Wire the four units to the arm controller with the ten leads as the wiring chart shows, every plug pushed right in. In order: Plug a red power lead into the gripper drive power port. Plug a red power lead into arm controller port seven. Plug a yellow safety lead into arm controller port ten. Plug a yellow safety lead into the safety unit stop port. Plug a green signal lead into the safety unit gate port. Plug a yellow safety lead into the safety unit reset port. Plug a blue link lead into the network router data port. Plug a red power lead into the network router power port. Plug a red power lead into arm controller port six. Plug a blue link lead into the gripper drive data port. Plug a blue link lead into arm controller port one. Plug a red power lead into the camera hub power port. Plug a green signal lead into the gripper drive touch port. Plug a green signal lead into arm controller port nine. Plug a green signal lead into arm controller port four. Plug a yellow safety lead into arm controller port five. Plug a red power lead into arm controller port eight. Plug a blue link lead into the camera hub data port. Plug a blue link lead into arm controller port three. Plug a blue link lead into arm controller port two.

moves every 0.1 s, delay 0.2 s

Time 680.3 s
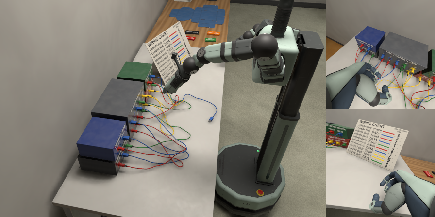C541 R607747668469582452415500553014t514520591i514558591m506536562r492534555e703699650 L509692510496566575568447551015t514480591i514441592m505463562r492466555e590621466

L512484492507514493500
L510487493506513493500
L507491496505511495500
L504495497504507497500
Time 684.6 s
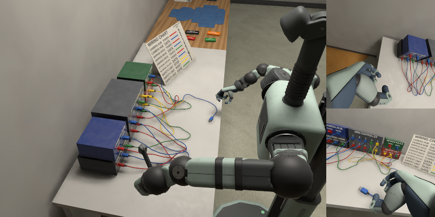C541 R581747540470582452415500553014t514520591i514558591m506536562r492534555e678698525 L492683377528552580571432519015t514480591i514441592m505463562r492466555e568625335

B499513500
B500506500
hold
hold
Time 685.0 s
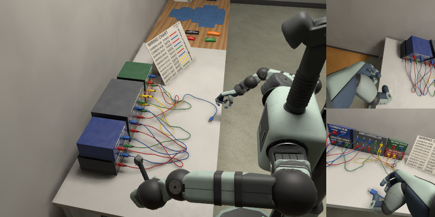C541 R579747532470582452415500553014t514520591i514558591m506536562r492534555e676698516 L490683369528552580571432519015t514480591i514441592m505463562r492466555e566624325

hold
hold
hold
R502502500
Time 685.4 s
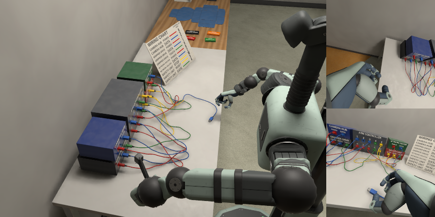C541 R579747533470582451415500553014t514520591i514558591m506536562r492534555e676698515 L490683370528553580571432520015t514480591i514441592m505463562r492466555e566624325

R503506503e501494502
R504510504e502490504
R504513504e502490504
R503511503e500493504
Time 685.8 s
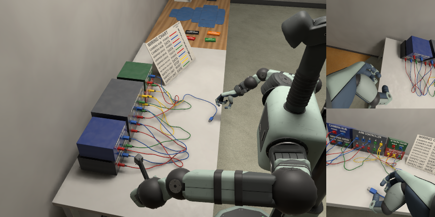C541 R580749534470582451415500553014t514520591i514558591m506536562r492534555e676697516 L490683370528552580571432520015t514480591i514441592m505463562r492466555e566624325

R502507501500501501500e500495502
R502504499
hold
hold
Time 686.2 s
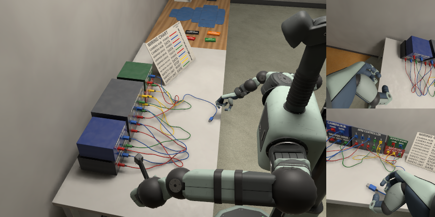C541 R581753535469582451416500554014t514520591i514558591m506536562r492534555e676694518 L490683370528553580571432520015t514480591i514441592m505463562r492466555e566624325

hold
R494505502t500501500i500499500e495497509
R487512504t500505498i500496498r500500499e489497517
R482519506t500501500i500499500r500501500
R479523506500501500500t500504499i500496499m500500499r500500499
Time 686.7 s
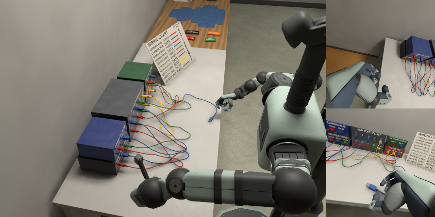C541 R579755535469582452416500554013t514521591i514558591m506536562r492534555e674693521 L490683370528552580571432520015t514480591i514441592m505463562r492466555e566625325

R483523505t500499501i500501501m500500501r500500501
R490522503
R496519501
R500515499t500499500
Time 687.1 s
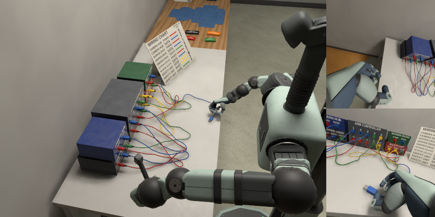C541 R571764538469582451416500555009t514524590i515555591m506536562r492534555e668697526 L490683370528553580571432520015t514480591i514441592m505463562r492466555e566625325

R501510499
R501505500
R501502500
hold
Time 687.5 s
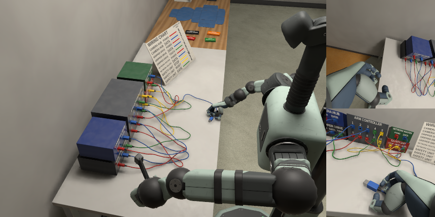C541 R570771538468582452416500555012t514522591i514557591m506536563r492534556e665700527 L490683370528553580571432520015t514480591i514441592m505463562r492466555e566625325

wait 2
Rt500502500i500498500
Rt500505500i500495500
hold
Ri501495500
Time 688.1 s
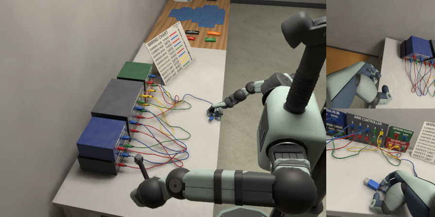C541 R570772538468582452416500555010t514523591i514556592m506536563r492534556e665701527 L490683370528553580571432520015t514480591i514441592m505463562r492466555e566625325

Ri501495500
Rt500501500i501495500
Rt500502500i500497500
Rt500502498i500496498m500500499r500500499
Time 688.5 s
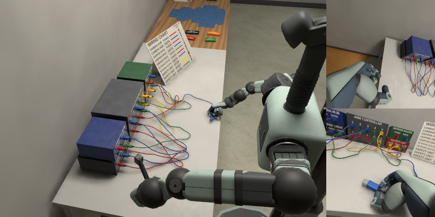C541 R570772538468582452416500555004t515527591i515550592m506536563r492534556e665701527 L490683370528553580571432520015t514480591i514441592m505463562r492466555e566625325

Rt501506497i501492496m500500497r500500497
Rt501510495i502489494
Rm500500497
R501498500m500500497r500500498
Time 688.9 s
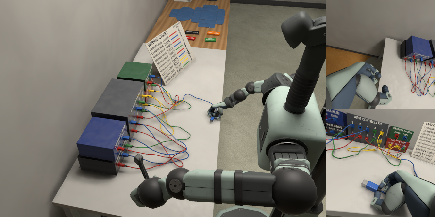C541 R570772538468582452416500555004t514526591i515549592m506537561r492534554e665701527 L490683370528553580571432520015t514480591i514441592m505463562r492466555e566625325

R501496500i502489494r500500498
R500492499t501509496i502490495m500500497r500500498
R500488499t501506497i501493496r500500498
R500484500t500503499i500498499m500500497r500500498e504496498
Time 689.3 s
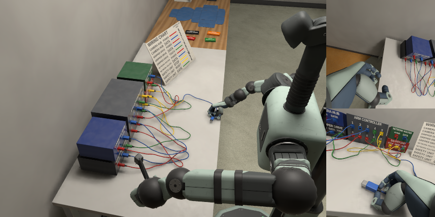C541 R570771538468582452416500555002t514527591i515548592m506537557r492534551e665700527 L490683370528553580571432520015t514480591i514441592m505463562r492466555e566625325

R501482500r500500498
R501484499i501497499m500501498r500501498
R501489499t501504499i501496499
R500494500t501504498m500501499r500501499
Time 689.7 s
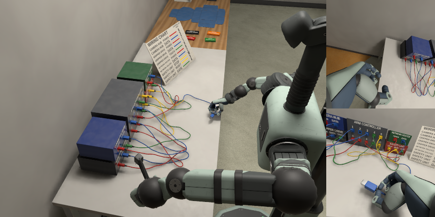C541 R570763538468582452416500555000t514530590i516545591m506537554r492534549e667697527 L490683370528553580571432520015t514480591i514441592m505463562r492466555e566624325

Rt501505498i501495498r500501499
Rt500506498
Ri500494497r500501499
R501499499
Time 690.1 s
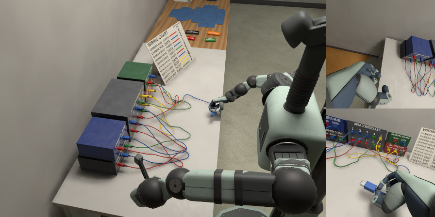C541 R570762538468582452416500555000t515530590i517544592m506538553r492535548e667696527 L490683370528553580571432520015t514480591i514441592m505463562r492466555e566624325

Rt501506497i501493496
hold
hold
R501500500
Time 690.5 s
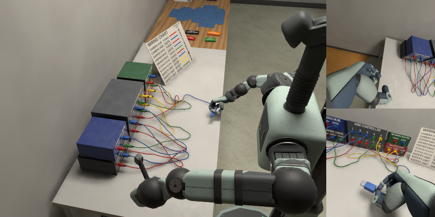C541 R570762538468582452416500555000t514530591i517544592m506538553r492536547e667696527 L490683370528553580571432520015t514480591i514441592m505463562r492466555e566624325

R501504500
R501509500t501507497
R501514500i499493495
R501517500
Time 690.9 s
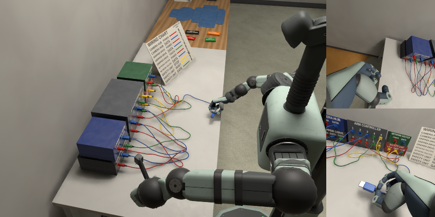C541 R570763538469582452416500555000t515530591i518544592m506538553r492536547e667697527 L490683370528553580571432520015t514480591i514441592m505463562r492466555e566624325

R501515500
R500511499t501506497i501495497
R501506499t500501500i500501501m500500501r500499501
Rt500496501i499506502m500501503r500499504
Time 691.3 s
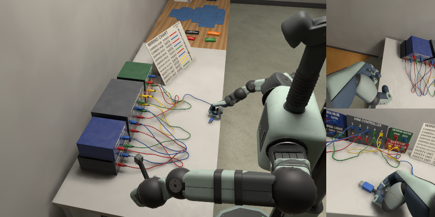C541 R570770538468582452416500555000t515533590i516541590m506538553r492536547e666699527 L490683370528553580571432520015t514480591i514441592m505463562r492466555e566624325

Rt500493501i499509501m500499505r500498505
Rt499489501i498511500m499500505r500498505
Rt499487500i499511500m499500505r500499504
Rt499486500i499510500m500500502r500500503
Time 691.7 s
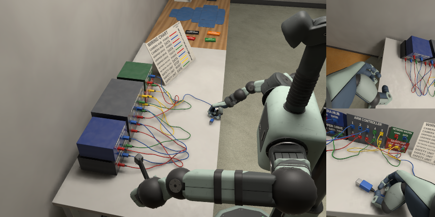C541 R570771538468582452416500555002t515528591i515549592m506537557r492534551e665700527 L490683370528553580571432520015t514480591i514441592m505463562r492466555e566624325

Rt499490499m500500502r500500502
Rm500499502
Rm500499502r500500501
Rt501502500
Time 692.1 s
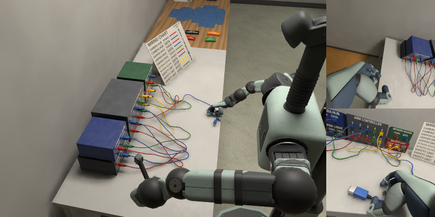C541 R570771538468582452416500555022t514514590i514560592m505537561r492534555e665700527 L490683370528553580571432520015t514480591i514441592m505463562r492466555e566624325

Rt501504500
Rt501505500
Rt500504500
R500499500t499502500
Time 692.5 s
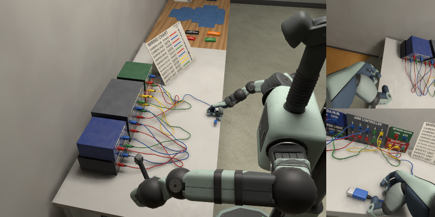C541 R570771538468582452416500555020t515516590i514560592m505537562r492534555e665700527 L490683370528553580571432520015t514480591i514441592m505463562r492466555e566624325

R500495500
R501490499
R503485498e506495497
R506482496500498500500e508493496
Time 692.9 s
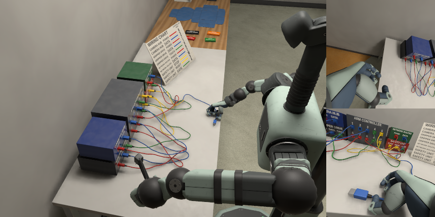C541 R570770538468582452416500555017t514518590i514560592m505537562r492534555e665699527 L490683370528553580571432520015t514480591i514441592m505463562r492466555e566624325

R511482494500497500500
R514484492500496500500
R516485491500495500500
R516486491500495500500
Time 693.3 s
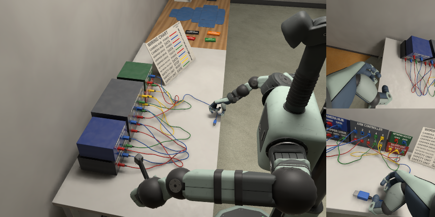C541 R575762536470582451414500552017t514518590i514560592m505537562r492534555e670695525 L490683370528553580571432520015t514480591i514441592m505463562r492466555e566625325

R512488493500496500500
R509491495500497500500
hold
R502499499
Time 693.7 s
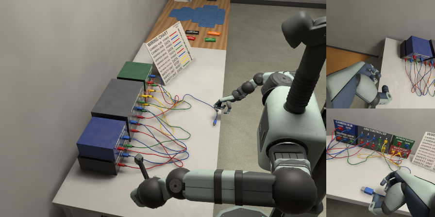C541 R580757533473582449411500547017t514518590i514560592m505537562r492534555e673691523 L490683370528553580571432520015t514480591i514441592m505463562r492466555e566625325

hold
hold
R497504499501498500500t500503500i500497500
R492509499503495499500t500501500i500498499
R487514500504492498500t500504499i500495498m500500499r500500499
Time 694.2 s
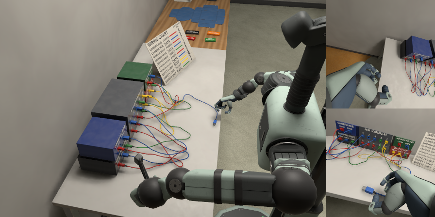C541 R580756532474582449411500546017t514518590i514560592m505537562r492534555e674690522 L490683370528553580571432520015t514480591i514441592m505463562r492466555e566625325

R485518499505491498500t500501500i500499500m500500501r500500501
R489520499504494498500t500501500i500499500m500500501r500501500
R495520500503497499500t501504499i501495499m500500498r500500498e487509508
R499517499t500500501i500500501m500501500r500499500e493508503
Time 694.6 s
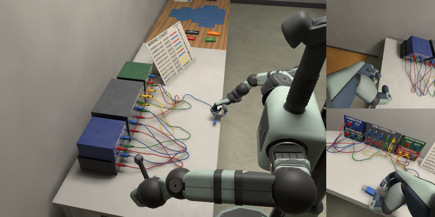C541 R575764532482586452406500535013t514521590i514557591m505536562r492534556e667691529 L490683370528553580571432520015t514480591i514441592m505463562r492466555e566625325

R501513499t500500501m500500501r500499501e494507502
R501509500500500500500m500500501r500500501e496505501
R500505500
hold
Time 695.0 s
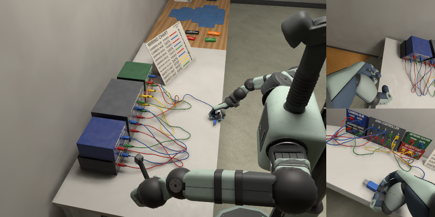C541 R574771532483587453406500533011t514522590i514556592m505537562r492533555e664694531 L490683370528553580571432520015t514480591i514441592m505463562r492466555e566624325

R501500499
hold
hold
hold
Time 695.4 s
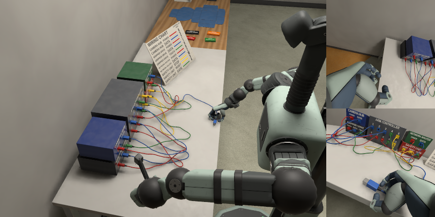C541 R574772532483587453406500533012t514522591i514557592m505537562r492534555e663695532 L490683370528553580571432520015t514480591i514441592m505463562r492466555e566624325

R501501500
hold
hold
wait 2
Rt500502500i500498500
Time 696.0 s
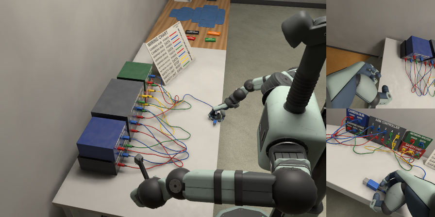C541 R574772532483587453406500533012t514522590i514557592m505537562r492534555e663695532 L490683370528553580571432520015t514480591i514441592m505463562r492466555e566624325

Rt500505500i500495500
hold
Ri501495500
Ri501495500
Ri501495500
Ri500495500
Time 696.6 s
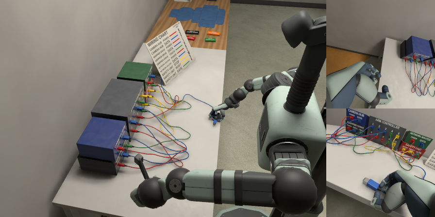C541 R574772532483587453406500533005t515527590i515551592m505537562r492534555e663695532 L490683370528553580571432520015t514480591i514441592m505463562r492466555e566624325

Rt500502499i500496498
R501501499t500507497i501493496m500500498r500500498
Rt501510495i502491494m500500497
Ri502492496r500500497
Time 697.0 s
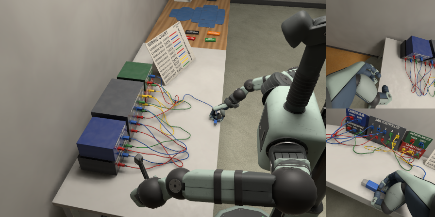C541 R574772532483587453406500533002t515527590i516547591m505537562r492534555e663695532 L490683370528553580571432520015t514480591i514441592m505463562r492466555e566624325

R500498500t501506497i501495498m500500497
R500495500t500503500i500497500r500500498
R501492499i499498500m500500497r500500498
R501489499i500497499r500500498
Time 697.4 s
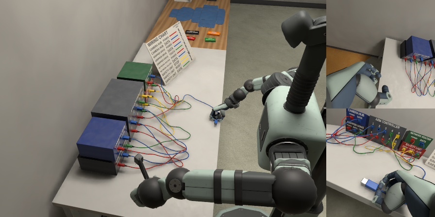C541 R574772532483587453406500533000t515530589i517544590m505537559r492534552e663695532 L490683370528553580571432520015t514480591i514441592m505463562r492466555e566624325

R501484500t500504498i500496498m500500497r500500498
R501481500r500501498
R501483500
R501488499
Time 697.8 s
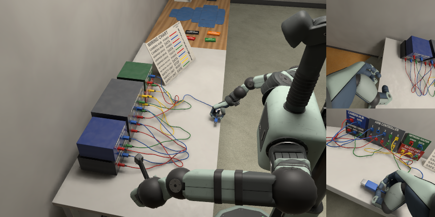C541 R574767532483587453406500533000t515530590i516545591m505537556r492534550e664693531 L490683370528553580571432520015t514480591i514441592m505463562r492466555e566624325

R500494499
Rm500501499r500501499
R501499500
R501499500
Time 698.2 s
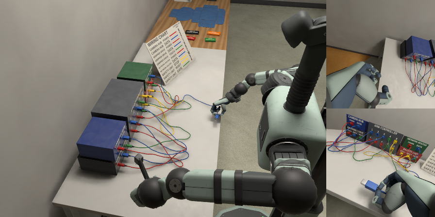C541 R574762532483587453406500533000t514530590i516545591m505537554r492535549e666690531 L490683370528553580571432520015t514480591i514441592m505463562r492466555e566624325

R500499499
R497498496499499500500
R492496492
R485493485498498501500e493504505
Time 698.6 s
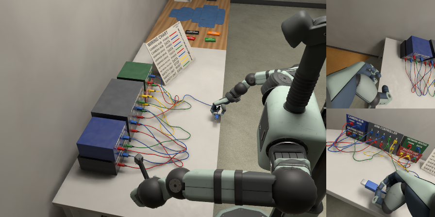C541 R573762532483587453406500533000t514530590i516545591m505538553r492536548e666690531 L490683370528553580571432520015t514480591i514441592m505463562r492466555e566624325

R479490479497497501500e488506508
R476488476497497501500e484502512
R475487475497497501500e481499514
R475488475497496502500e479499514
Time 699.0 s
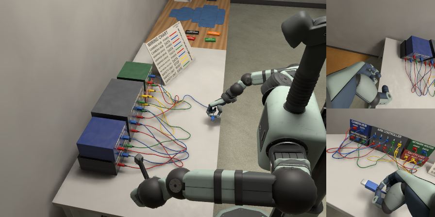C541 R566758524484585449405500530000t514530590i516545591m505538553r492536548e662692534 L490683370528553580571432520015t514480591i514441592m505463562r492466555e566624325

R476489476497496502500e477498514
R478490478498497501500e475494515
R479491478499497500500e473493515
R479492478499496500500e470489516
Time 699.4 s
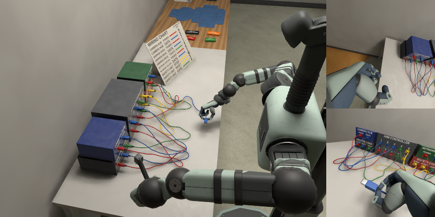C541 R555753513486582445403500524000t514530590i516545591m505538553r492536548e653691540 L490683370528553580571432520015t514480591i514441592m505463562r492466555e566624325

R479492479499496501500
R480492479500497501500
R481492479500497501500
R481492480499496501500
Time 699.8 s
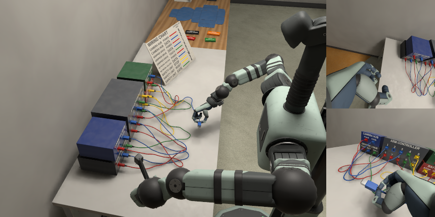C541 R544750503489582443402500518000t514530590i516545591m505538553r492536548e634682549 L490683370528553580571432520015t514480591i514441592m505463562r492466555e566625325

R481493480499497500500
R481493479499497500500
R482493479499497501500
R484494482
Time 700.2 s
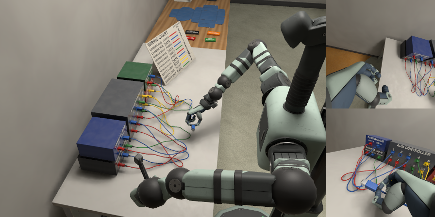C541 R537747495492581442401501514000t514530590i516545591m505538553r492536548e616668551 L490683370528553580571432520015t514480591i514441592m505463562r492466555e566624325

R487495485500501501500
R488496487500502500500
R489496488499503500500
R489496488499503501500
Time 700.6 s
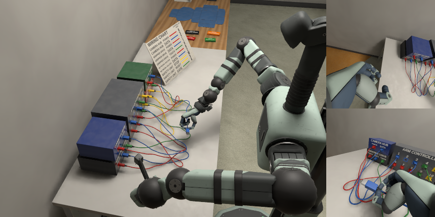C541 R529745488492581442401500513000t514530590i516545591m505538553r492536548e601663548 L490683370528553580571432520015t514480591i514441592m505463562r492466555e566624325

R489496488500503501500
R489497488500503500500
R490497489500503500500
R490496489500503500500
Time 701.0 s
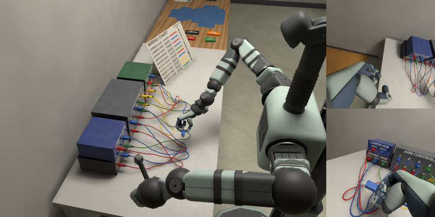C541 R524744482489580441402500518000t514530590i516545591m505538553r492536548e593661545 L490683370528553580571432520015t514480591i514441592m505463562r492466555e566624325

R490496488499503500500
R490497489499503501500
R491497490
R493497492500502500500
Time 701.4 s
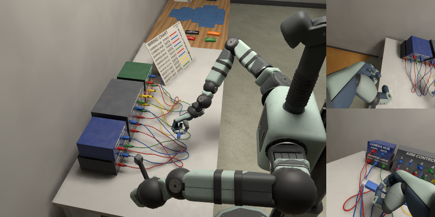C541 R519743477487580441403500522000t514530590i516545591m505538553r492536548e585659542 L490683370528553580571432520015t514480591i514441592m505463562r492466555e566624325

R496498495
hold
hold
R501499500
